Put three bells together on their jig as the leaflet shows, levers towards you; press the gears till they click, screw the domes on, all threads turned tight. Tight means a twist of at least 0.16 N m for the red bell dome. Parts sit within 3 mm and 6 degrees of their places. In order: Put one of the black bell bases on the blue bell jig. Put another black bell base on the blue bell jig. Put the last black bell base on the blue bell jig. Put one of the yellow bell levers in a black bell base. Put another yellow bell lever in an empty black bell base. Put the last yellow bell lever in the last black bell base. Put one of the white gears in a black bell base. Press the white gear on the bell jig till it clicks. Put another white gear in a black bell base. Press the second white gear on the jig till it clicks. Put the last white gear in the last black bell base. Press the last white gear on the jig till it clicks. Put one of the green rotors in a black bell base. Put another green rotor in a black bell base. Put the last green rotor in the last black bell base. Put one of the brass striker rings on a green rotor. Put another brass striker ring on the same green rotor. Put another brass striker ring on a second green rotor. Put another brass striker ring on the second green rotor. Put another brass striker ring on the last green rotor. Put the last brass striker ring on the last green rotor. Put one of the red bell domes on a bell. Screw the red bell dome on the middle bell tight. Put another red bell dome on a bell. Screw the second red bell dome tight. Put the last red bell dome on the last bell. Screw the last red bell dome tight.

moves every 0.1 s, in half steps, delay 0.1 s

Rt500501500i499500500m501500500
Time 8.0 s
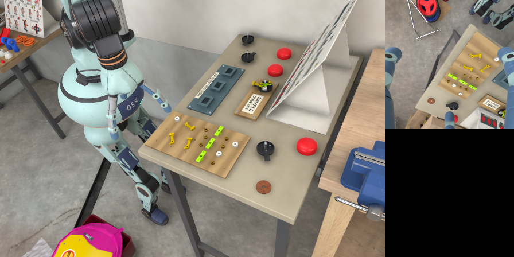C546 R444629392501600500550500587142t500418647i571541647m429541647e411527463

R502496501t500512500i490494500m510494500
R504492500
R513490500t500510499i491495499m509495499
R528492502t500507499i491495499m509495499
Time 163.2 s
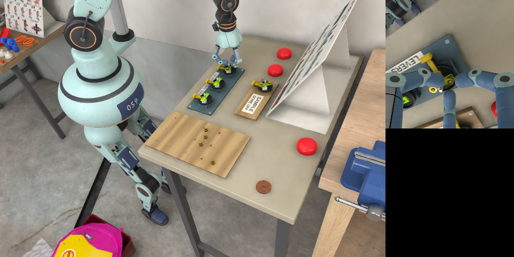C546 R509677500501600500600499498018t500483633i515508632m485508633e454545489

R492468470500494500500
R488470441502488501500
R483476412502480501500
R479484392499470502500
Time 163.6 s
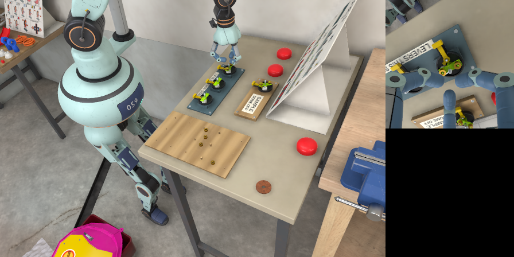C546 R506670488501600501600499507018t500483633i515508632m485508633e448541483

R476490384499468502500
R475496381500468500500
R474500379498466499500
R474504379498466499500
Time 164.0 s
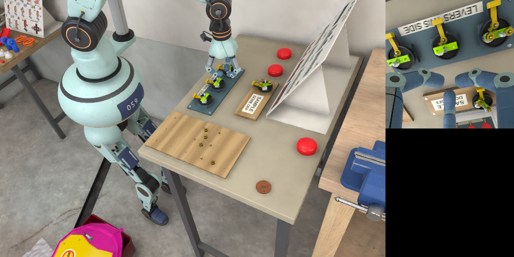C546 R501668462501600502595499531018t500483633i515508632m485508633e444539472

R476508380497466501500
R476510380497466501500
R476512380498468499500
R476514380500468500500
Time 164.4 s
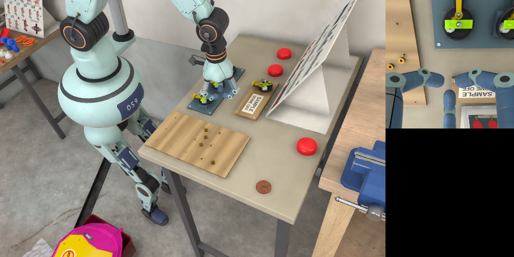C546 R496670438501600501585499552018t500483633i515508632m485508633e443542460

R477514382497468501500
R475516381497466501500
R477520382498466499500
R477522387498470499500
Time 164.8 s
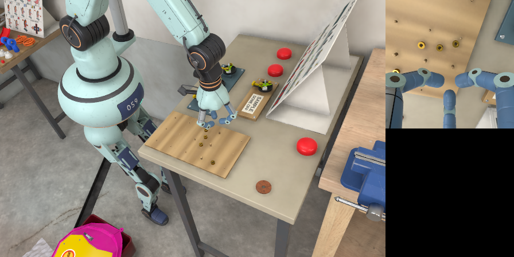C546 R490674409500600502568499574018t500483633i515508632m485508633e443548447

R480524404497476501500
R485524426497484501500
R491524454498492499500
R497522479
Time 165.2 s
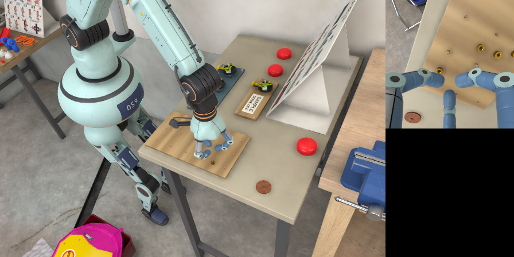C546 R486679393500600501558499582018t500483633i515508632m485508633e443555438

R501514494
R501504498
R500500500500498500500
hold
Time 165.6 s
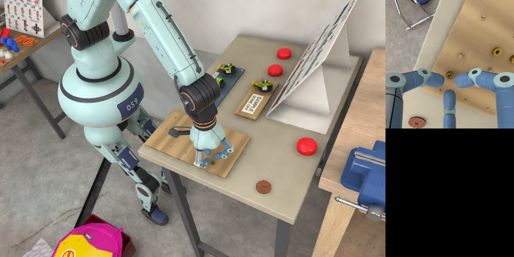C546 R486681391500600501557499582018t500483633i515508632m485508633e444557436

hold
R502510501
R502520501
R502526501497502501500
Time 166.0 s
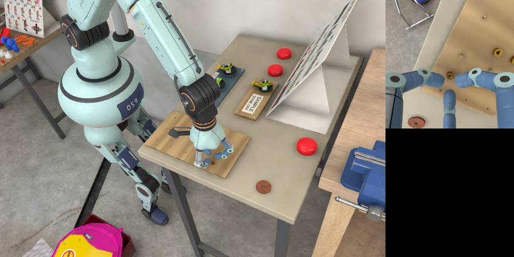C546 R486682391500600501557499582018t500483633i515508632m485508633e445558436

R502526501
R502520501500500500500
R500514500
hold
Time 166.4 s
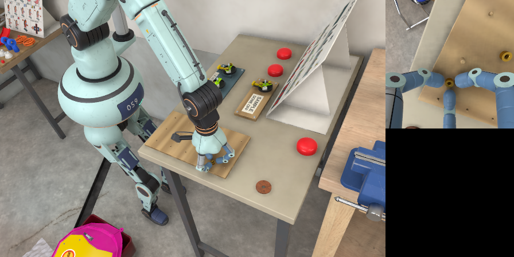C546 R487687391500600500557500582018t500483633i515508632m485508633e446561435

hold
R500502500t500505500i496498500m504498500
hold
Rt500505500i496498500m504498500
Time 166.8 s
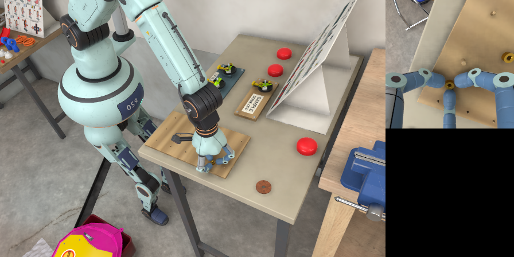C546 R487688391500600500557500582011t500487632i512507632m488507632e446561435

Rt500504500i496498500m504498500
Rt500499500i498499500m500500501
Rt500503497i495497496m505497496
Rt500507494i489494491m511494491
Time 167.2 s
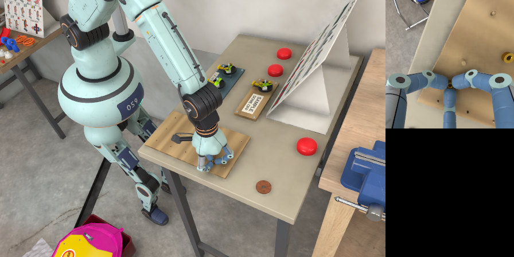C546 R487688391500600500557500582008t500488632i510506632m489506632e446561435

Rt500511492i486492487m515492487
Ri486492489m514492489
Rt500510494
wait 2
R500494500
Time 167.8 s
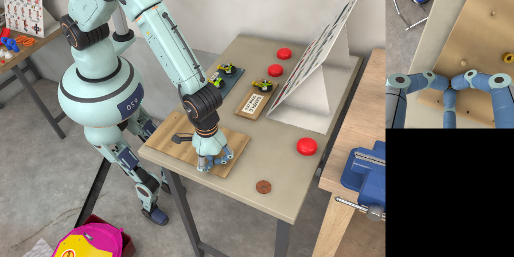C546 R487688391500600500557500582007t500489631i510506632m490506632e446561435

R500486500
R499474502
R500464509
R501460534
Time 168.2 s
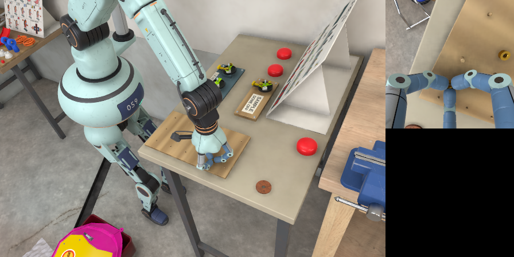C546 R487684392500600500557500582007t500489632i510506632m490506632e445557437

R505460563500498500500
R508462590
R510468609500498500500
R510474618
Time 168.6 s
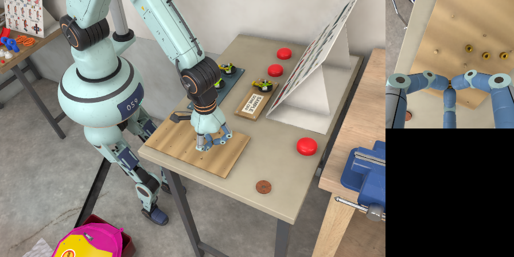C546 R488674411500600500556500583007t500489632i510506632m490506632e442547448

R510478618502496501500
R509480620
R509482620502498501500
R510486618502498501500
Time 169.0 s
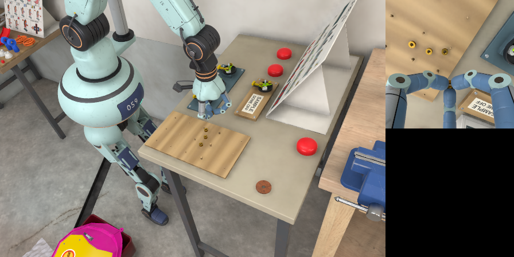C546 R490670437500600500555500584007t500489632i510506632m490506632e440539462

R510488618502496501500
R510494618503496499500
R510498613
R508506595502498501500
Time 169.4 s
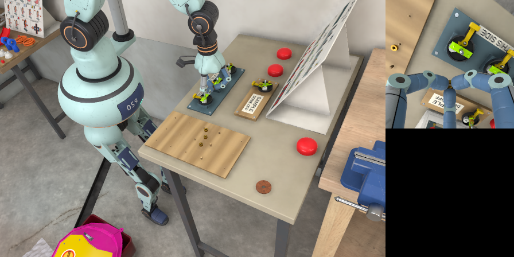C546 R492668460500600500553500585007t500489632i510506632m490506632e439536473

R507512574
R506518547
R504518524
R501512507
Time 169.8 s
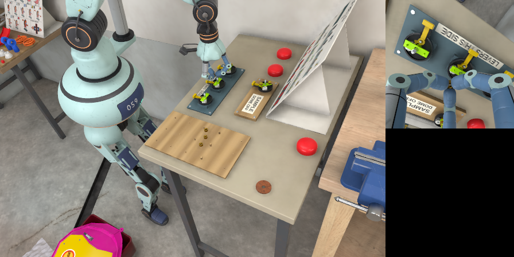C546 R493671474500600500552500585007t500489632i510506632m490506632e442537477

R500504500501500498500
R500500500
hold
hold
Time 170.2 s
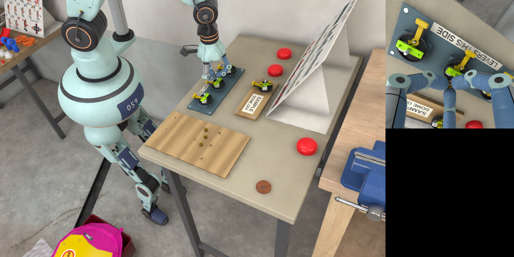C546 R493672474501600500552500585007t500489632i510506632m490506632e443537477

R500506500
R500510500
R500510500
R500510500
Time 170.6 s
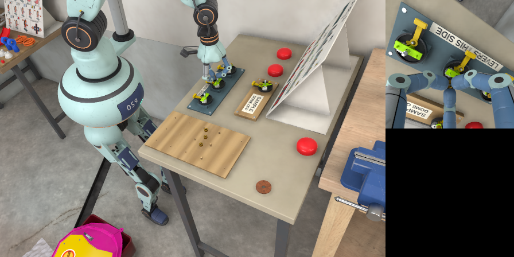C546 R493673474500600500552500585007t500489632i510506632m490506632e444538477

R500512500
R500512500
R500512500
R500510500
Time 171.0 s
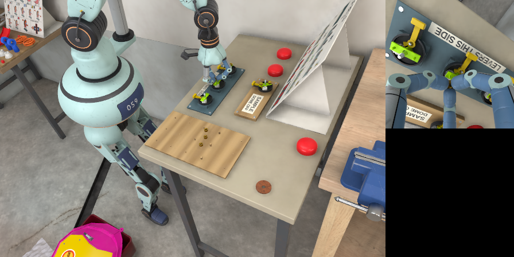C546 R493676474500600500552500585007t500489632i510506632m490506632e446540477

R502510501
R500512500
R500512500
R500510500
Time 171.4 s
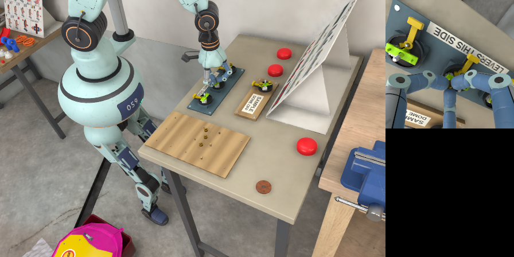C546 R493679475500600500552499585007t500489632i510506632m490506632e448541477

R500510500t500509494i486493488m514491488
hold
R500502500
hold
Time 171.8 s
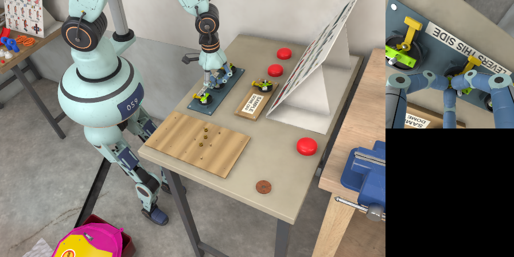C546 R493680475500600500552499585007t500489632i510506632m490506632e449542476

hold
Rt500506496i491495493m509494493
Rt500501499i498499499m502499499
Rt500498500i501501500m499501500
Rt500496500i503502500m497502500
Rt500495500i504503500m496503500
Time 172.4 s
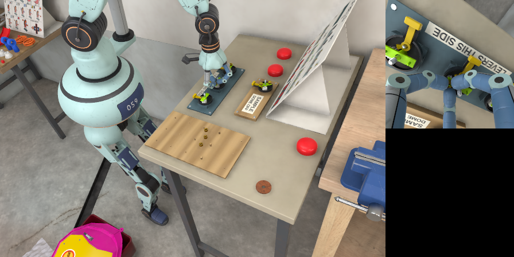C546 R493680475500600500552499585009t500488632i511506632m489507632e448542476

Rt500496500i504502500m497502500
Rt500497501
Ri502501501m499500501
Rm499500501
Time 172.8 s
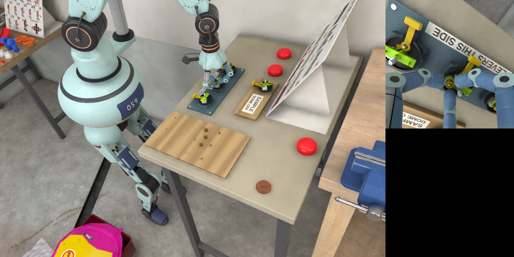C546 R493680475500600500552499585018t500483633i515509633m485508633e449542476

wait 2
R500492500
R500484500500502500500
R500476500
R498470495
